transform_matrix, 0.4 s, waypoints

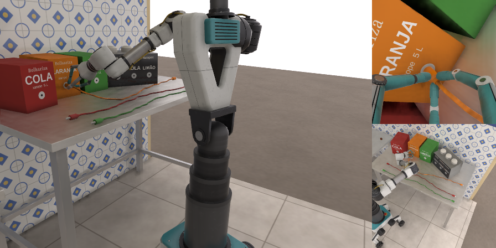R 788 125 885, 83 17 -53, -52 -10 -85, 10, tips 0 -12 197, 10 5 199, -9 6 199. Base. Camera -533 671 1178, 66 -67 -33, -70 -71 4
matrix: 0.196 -0.520 0.831 0.788 -0.981 -0.103 0.166 0.125 -0.001 -0.848 -0.530 0.885; gripper: 0.010; thumb: 0.000 -0.012 0.197; index: 0.010 0.005 0.199; middle: -0.009 0.006 0.199
base: 0.000 0.000 0.000

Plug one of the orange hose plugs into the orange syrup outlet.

matrix: 0.196 -0.516 0.834 0.785 -0.981 -0.102 0.167 0.124 -0.001 -0.850 -0.526 0.885; gripper: 0.000; thumb: 0.000 -0.006 0.196; index: -0.004 -0.003 0.194; middle: 0.005 -0.003 0.194
